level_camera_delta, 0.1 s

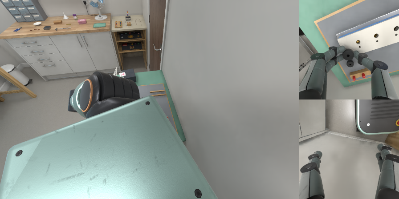R 235 1055 -258, 5 100 -2, -41 4 91, 126, tips 0 -75 146, 12 74 147, -12 74 147. L 6 746 329, 0 100 0, 27 0 96, 18, tips 0 18 145, 12 -17 146, -12 -19 146. Base. Head 65 54. Camera 1682, 0 81 59, 100 0 0

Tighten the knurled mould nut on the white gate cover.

R500500500500500500500 L502500499500560500485t500493497i500506498m500507498 B500500500
